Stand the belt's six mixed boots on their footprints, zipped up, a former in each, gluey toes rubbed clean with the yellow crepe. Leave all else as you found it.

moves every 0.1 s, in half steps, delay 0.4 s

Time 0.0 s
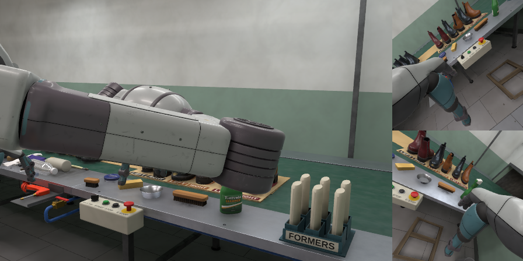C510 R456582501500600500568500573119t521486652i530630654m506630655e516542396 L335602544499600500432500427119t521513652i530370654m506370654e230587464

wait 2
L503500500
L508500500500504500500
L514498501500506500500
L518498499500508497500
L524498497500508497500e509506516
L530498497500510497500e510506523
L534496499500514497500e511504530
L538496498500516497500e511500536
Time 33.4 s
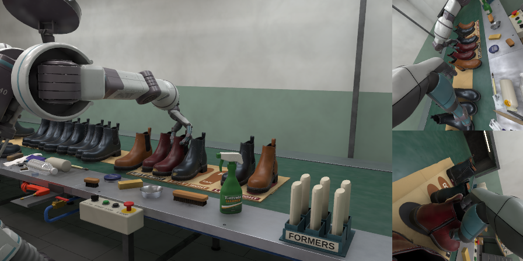C510 R475594696473586457585500448046t523523653i530592655m506586654e444521623 L321544711502596527400500505119t521514652i530370654m506370654e208496629

R580458451511500498500i500506500m500508500e615440430
R609476441516502494500i500502500e637466407
R616500435519502494500
R619498435519502494500
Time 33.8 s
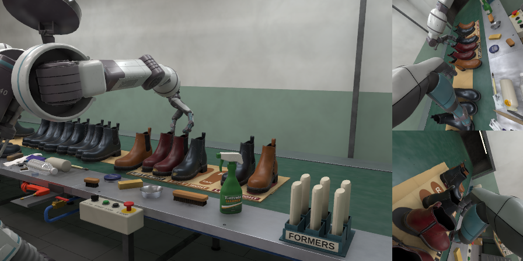C510 R478577693475587458586500448066t522514653i530602655m506600655e451504620 L321544711502596527400501505119t521514652i530370654m506370654e209497630

R616496435517502492500
R614500432517500492500e582470409
R616500432519500491500e575472407
R618500430517502492500e566480410
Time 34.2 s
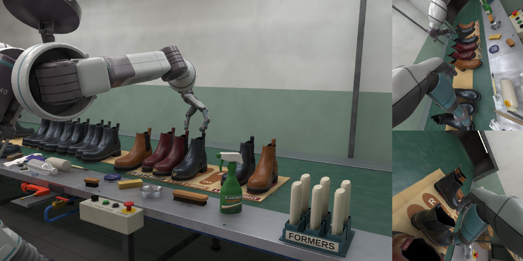C510 R502574681479593470585502448073t521511653i530605655m506605655e476497600 L322544711502596527400501505119t521514652i530370654m506370654e208496629

R618500433519502494500e565496405
R616502435517500492500
R615500433519500491500
R613496434519500491500e545496413
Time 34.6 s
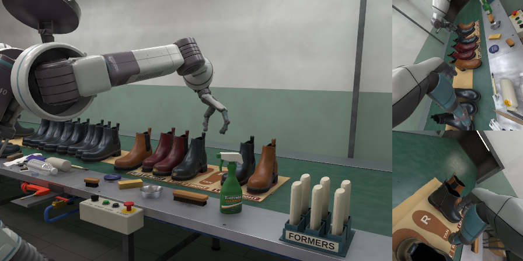C510 R526574667485597482585503448073t521511653i530605655m506605655e491492581 L321543711502596527400501505119t521514652i530370654m506370654e208496629

R615498433519502491500e539500415
R606498438517500492500e532500422
R595504444515500492500e527508432
R579500456513500494500e519502450
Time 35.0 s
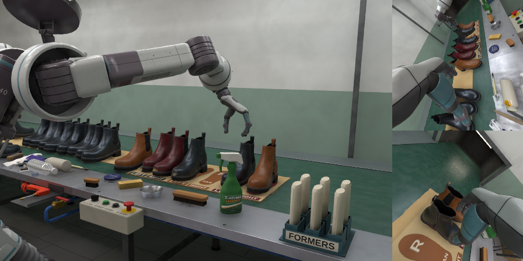C510 R550574654490599495585505448073t521511653i530605655m506605655e502492562 L321544711502596527400501505119t521514652i530370654m506370654e208496629

R563502465510502493500
R544496477507502496500
R528500483504500496500
R516500491
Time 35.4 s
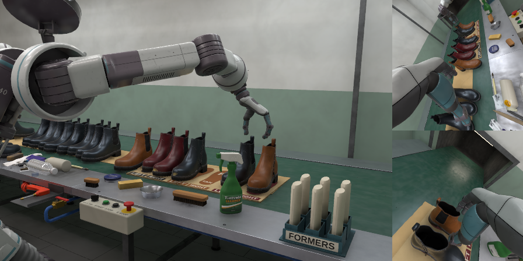C510 R570575642495600505585507448073t521511653i530605655m506605655e508493548 L321544711502596527400501505119t521514652i530370654m506370654e208497629

R507502496501500499500
hold
hold
hold
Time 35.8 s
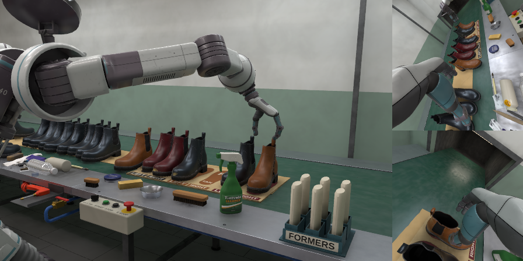C510 R577574639498600509585507448073t521511653i530605655m506605655e509494544 L321544711502596527400501505119t521514652i530370654m506370654e208497629

hold
R499524501t500504500i500498500m500497500
R501552501t500507500i500494500m500494500
R503576503t500510500i500491500m500491500e501534513
R506580503t500511500i500490500m500489500e499534514
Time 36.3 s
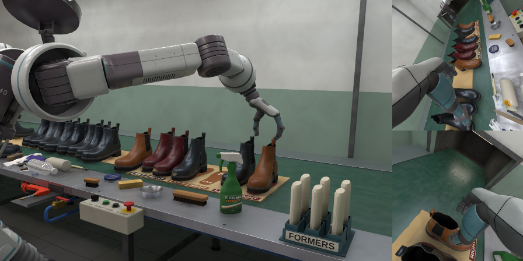C510 R577574639498600510585507448073t521511653i530605655m506605655e509494543 L321544711502596527400500505119t521514652i530370654m506370654e208496629

R504574502501498499500t500510500i500489500m500489500e502534514
R501566499t500509500i500500499m500489500
R500540503t500509500i500502500m500495500
R499526501t500497500
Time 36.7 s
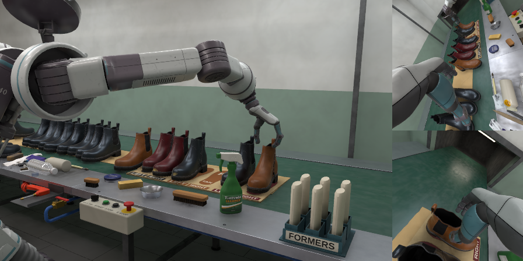C510 R578587640498599510585507448055t521521653i530596655m506596655e509500546 L321543711502596527400501505119t521514652i530370654m506370654e208496629

R500516500t501510498i500489499m500496498
Rt502522494i499480497m500490497
Rt503534490i499476494m500488496
hold
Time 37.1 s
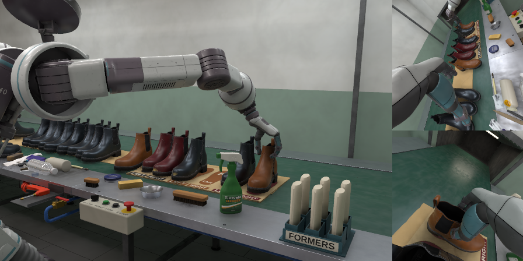C510 R578596639498599510586507449046t521526654i530596655m506589655e509505547 L321543711502596527400501505119t521514652i530370654m506370654e208496629

Rt504534490i500477494m501487496
Ri500478495
R500500500499500501500
R497482497488500505500
R495458494475500512500
R492422491465500515500e476470560
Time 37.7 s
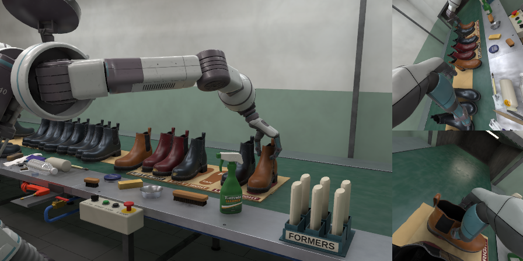C510 R578597639498599510586507449043t521526653i530591654m506588654e510506547 L321544711502596527400501505119t521514652i530370654m506370654e208496629

R491394487461500517500e470460565
R493366493473500511500e475448547
R496356496e486442518
R499350499496500501500e487434501
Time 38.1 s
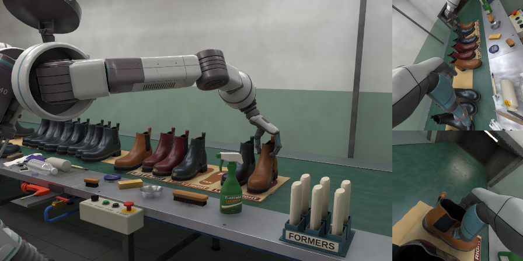C510 R577591637491599496585505448042t521527653i530592655m506587654e507503554 L321544711502596527400500505119t521514652i530370654m506370654e208496629

R496358501e483434502
R478368517e478440515
R457380533e475446523
R428406555e470452535
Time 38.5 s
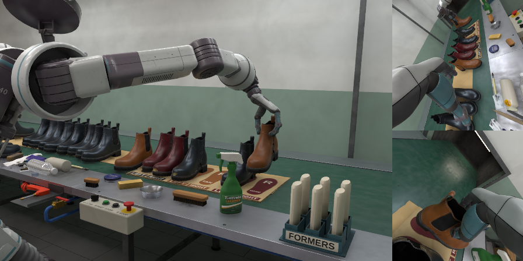C510 R575564636486598484585504447041t522527653i530592655m506586654e504492558 L321544711502596527400500505119t521514652i530370654m506370654e208496630

R408438568499502501500e467468544
R394470577e466482555
R393488581499502501500e463490558
R391500583e462496562
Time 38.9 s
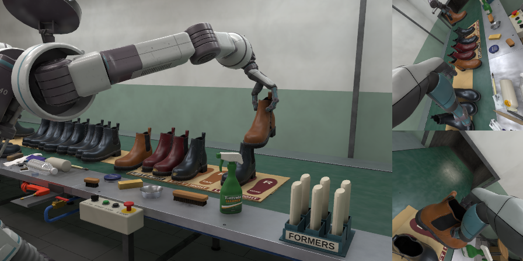C510 R568540642486598484585503448041t522527653i530592655m506586654e499480561 L321544711502596527400500505119t521514652i530370654m506370654e208496630

R392510580e463506561
R399536573499502501500e466520561
R414564563e472532555
R441598543e487548542
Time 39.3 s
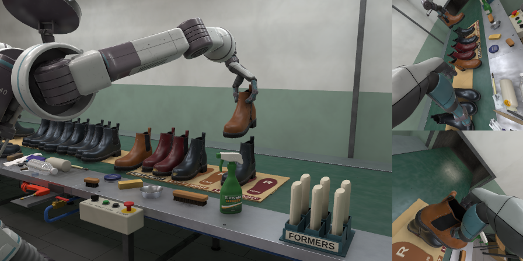C510 R546537658486598484584503447041t522527653i530592655m506586654e492477572 L321544711502596527400500505119t521514652i530370654m506370654e208496630

R468616524e499556525
R488618508t501533490i500477494e505554514
R499606501e507552510
R501584499e506544503
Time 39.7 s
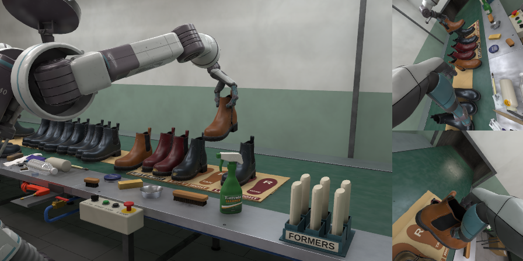C510 R528549672486598483584503446041t522527653i530592655m506586654e487483583 L321544711502596527400500505119t521514652i530370654m506370654e208496629

R499564499e503532506
R499542499
R499528499
R500512500
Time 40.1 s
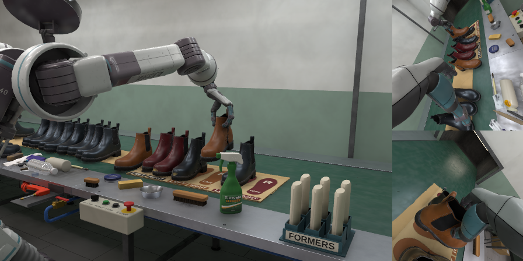C510 R527572673485597483584503446041t521527653i531591654m506586654e488494586 L321544711502596527400500505119t521514652i530370654m506370654e208496629

hold
hold
hold
R499496499
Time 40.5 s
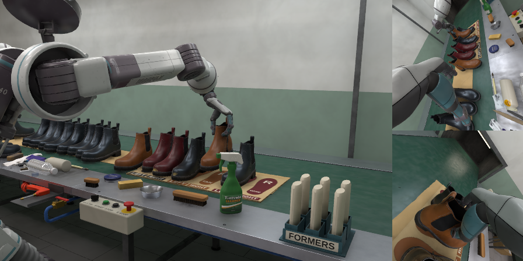C510 R527579673485598483584504446041t521527653i531591654m506587654e489498586 L321544711502596527400500505119t521514652i530370654m506370654e208496629

hold
R500508497494500503500
R500530497483502508500
R497552497477502507500t503533490
R496568498481502506500
R499562499490500504500
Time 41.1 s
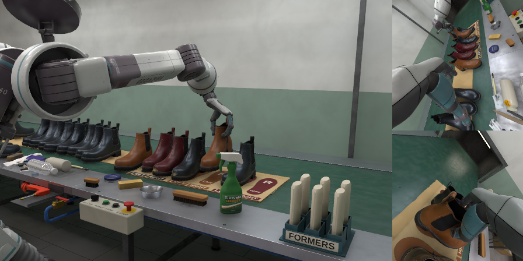C510 R527580673485597483584503446041t521527653i531591654m506587654e488498587 L321544711502596527400500505119t521514652i530370654m506370654e208496630

R500546497496500501500
R499526499
R499518499e494510505
R497510500e496502504
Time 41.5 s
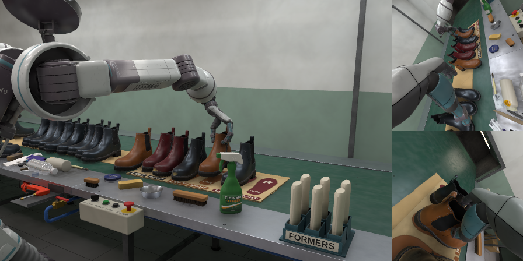C510 R526592672479594472583501444041t521527653i531591654m506586654e483510595 L321544712502596527400500505119t521514652i530370654m506370654e208496630

Re499500501
R500502500
hold
hold
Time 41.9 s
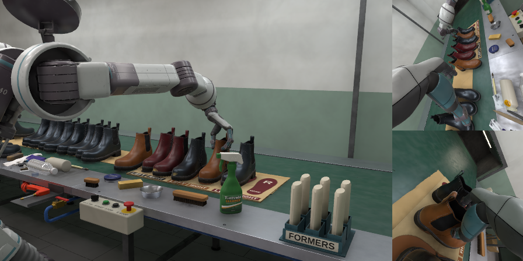C510 R526597671480594471583501444041t521527653i531591654m506586654e482513596 L321544711502596527400500505119t521514652i530370654m506370654e208496629

Rt502517497i499489498m500494499 L527506497501502499500t500497501i500503501m500503500
Rt500499500i500499500m500499500 L558512493504506499500t500494501i500507501m500507500
R499498501i500501500m500501500 L594518487507510499500t500490501i500510501m500510500
R500496500 L617522486509512498500t500489500i500510500m500511500
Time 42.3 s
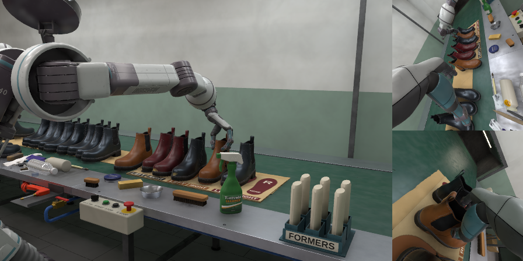C510 R526597671480594471583501444041t521527653i531591654m506586654e482513596 L321544711502596527400500505119t521514652i530370654m506370654e208496629

R500494500t500500499i500501500m500501500 L631524483510514496500t500489500i500509500m500511500
R500486500i500501500m500501500 L634526481510514496500t500490500i500510500m500511500
R500464500t500496500i500505500m500505500 L635526479510514496500i500510500m500511500
R500440500t500492501i499509500m500509500 L637526481512514495500t500494500i500503500m500505500
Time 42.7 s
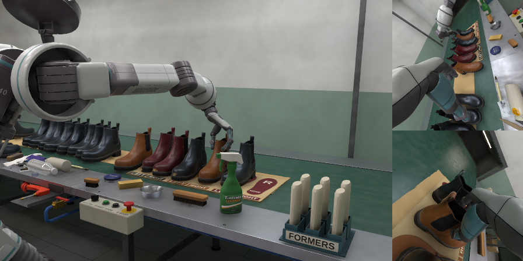C510 R526597671480594471583501444046t521524653i531593655m506588655e482513596 L338547709504595531401501511103t522503653i530381655m506380654e213497641

R496412498500496500500t501490501i499511500m500512500e508438485 L637526481512516495500t500495500i500503500m500504500
R486402494501490501500t501490500i499511500m500512500e515420472 L635526482512516495500t500496500m500501500
R464434484501474501500t501493500m500509500e531422450 L625524483510514496500t500487500i500509500m500505500
R440486473501458501500i500502500 L613520484510510496500t500499500i500501500m500501500
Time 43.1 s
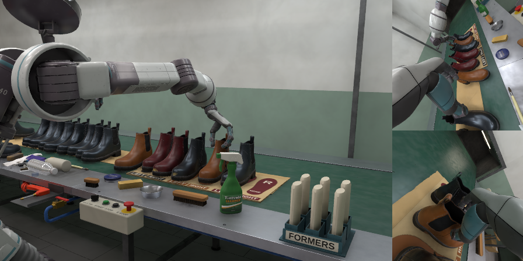C510 R526590671480594471583501444054t520521653i531598655m506593655e483509595 L366552705510592537402502521081t522494653i530392655m506393654e227504664

R425518465503446503500t500498500i500499500 L613520484510510496500e597554574
R415526461504440502500i500498500 L623522483511512498500
R409534456503436503500i500498500 L632526482511514498500m500499500
R406540456504434504500e534474434 L635530482511516498500
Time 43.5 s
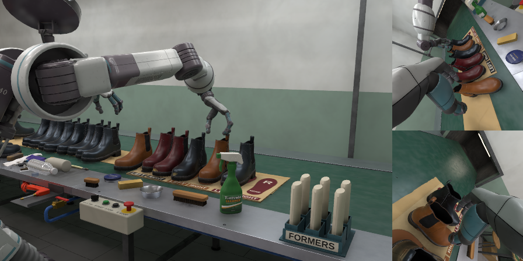C510 R519577669486594469592501460075t522511653i530608655m506605655e489494586 L392557701516589542405503530067t522484653i530397655m506396654e247518684

R407540457504432504500e530478438 L637528481512516495500
R406538456504432504500e527484443 L635526482512514495500e634550540
R406538453504432504500e525492447 L635528482513514496500e634544532
R407534455504434504500e522494450 L635524482513514496500e632538523
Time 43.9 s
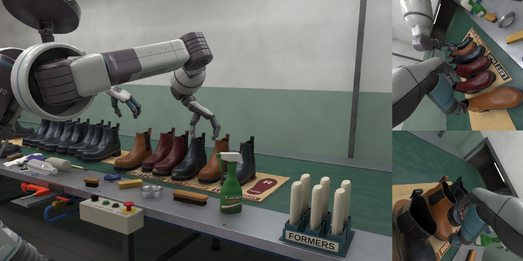C510 R502584660500595468600501504075t521510653i530606655m506606655e496487571 L418562697522586546408502539075t522489653i530394655m506395654e272530698

R409540453503434506500e522502453 L630528482510514496500e627536514
R409540453503432506500e522508456 L621524484510512496500e613532508
R409538453503432506500e522512456 L605522488510512496500e599524502
R409538453503432506500e519516461 L584516491509510498500
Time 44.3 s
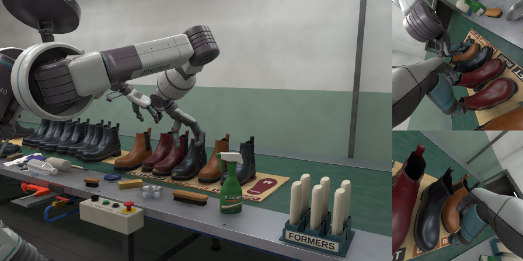C510 R483591651514596474586502551075t521510653i530606655m506606655e501484560 L446567693529582550412501548075t522489653i530394655m506395654e300540704

R409538453501432507500e526534452 L561512493506506497500
R410540452501434507500e531558448 L541508495504504496500
R412542451501434507500 L524510497
R414534456504432507500e523550452 Le506498497
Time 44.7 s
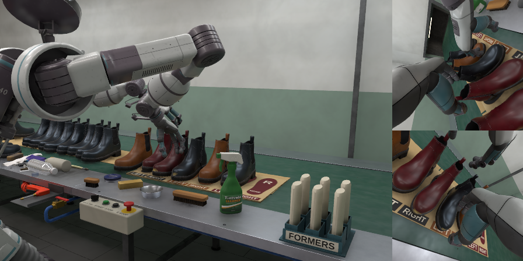C510 R465598643522596484552502585075t521510653i530606655m506606655e504486552 L469572690534578552417500555075t522489653i530394655m506394654e322545705

R416540455501434507500e523562452 L501506499
R425534460501442507500e516546464
R438530467500450506500
R449526474500458506500
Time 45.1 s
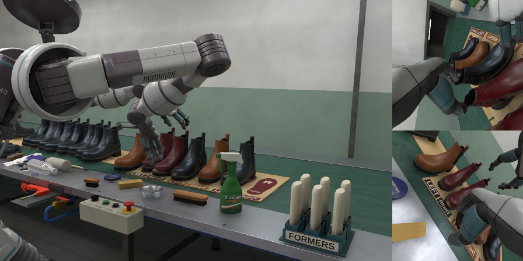C510 R446606634524597496507503600075t521510653i530606655m506606655e509495543 L475573689536577553418500557075t522489653i530394655m506394654e327546704

R461520481501468504500e505524487 L499500501
R475514488500480503500e508534482
R488510492500488503500e505528485
hold
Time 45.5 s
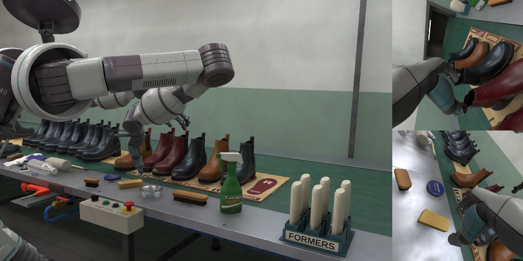C510 R432612627521598505470502595075t521510653i530606655m506606655e511502539 L475573689536577553418500557075t522489653i530394655m506394654e327547704

hold
R499500501
hold
hold
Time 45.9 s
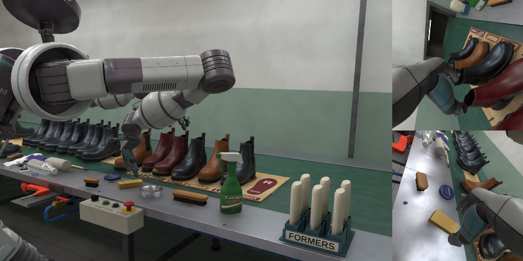C510 R429614625519598507460501592075t521510653i530606655m506606655e512507536 L475573689536577553418500557075t522489653i530394655m506394654e327547704

hold
Re503520489
Re507544475
R500502500e509562465
Re506562465
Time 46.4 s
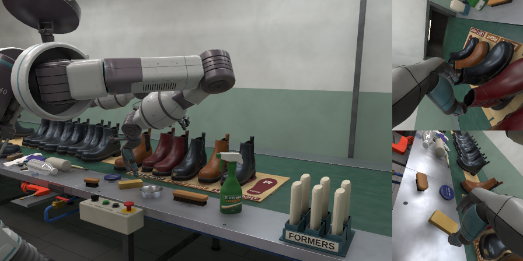C510 R428614625518598507460501592075t521510653i530606655m506606655e512507536 L475573689536577553418500557075t522489653i530394655m506394654e327547704

Re503560468
Re502562466
Re500562467
Re499560469
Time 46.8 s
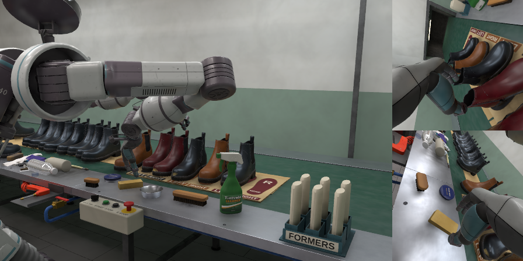C510 R428614625518598507460501592075t521510653i530606655m506606655e513517530 L475573689536577553418500557075t522489653i530394655m506394654e327547704

Re496558471
Re493560471
Re491560473
Re490560474
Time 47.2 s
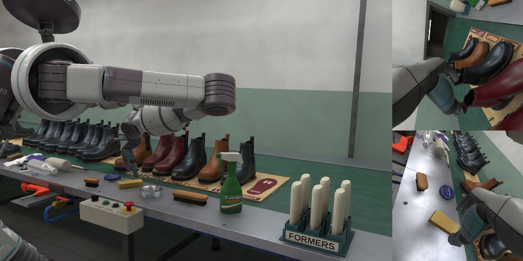C510 R428614625518598507460501592075t521510653i530606655m506606655e513529524 L475573689536577553418500557075t522489653i530394655m506394654e327547704

R500502500501500499500e489560473
Re486558475
Re484558477
Re483558478
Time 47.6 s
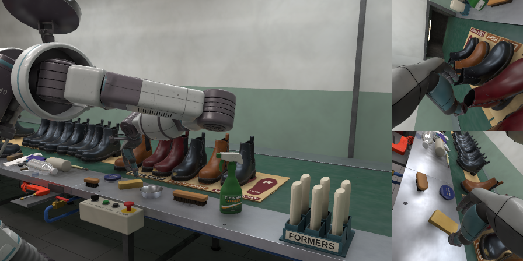C510 R428614625518598507460501592075t521510653i530606655m506606655e512541518 L475573689536577553418500557075t522489653i530394655m506394654e327547704

Re481558479
Re478558482
Re477558483
R499500501e474558483
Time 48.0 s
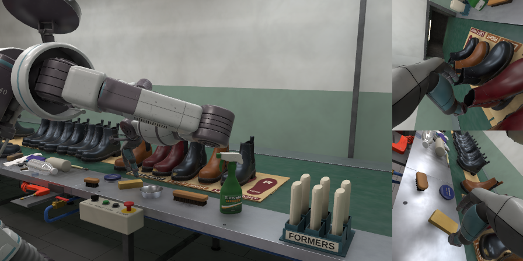C510 R428614625518598507460501592075t521510653i530606655m506606655e509553514 L475573689536577553418500557075t522489653i530394655m506394654e327547704

Re475552485
hold
hold
hold
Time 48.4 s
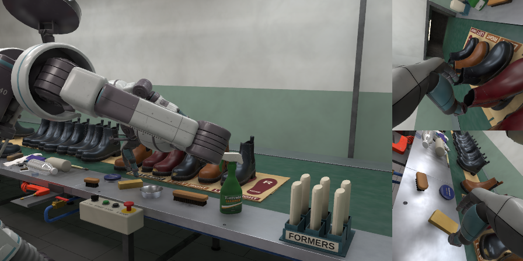C510 R429614625518598507460501592075t521510653i530606655m506606655e504565510 L475573689536577553418500557075t522489653i530394655m506394654e327547704

hold
R501520499t500503500i500497500m500497500 L503526506t500497500i500502500m500503500
R504542496501498499500t500507500i500494500m500493500 L506554513t500493500i500506500m500507500
R504552496t500510500i500491500m500490500 L509584519t500490500i500509500m500510500
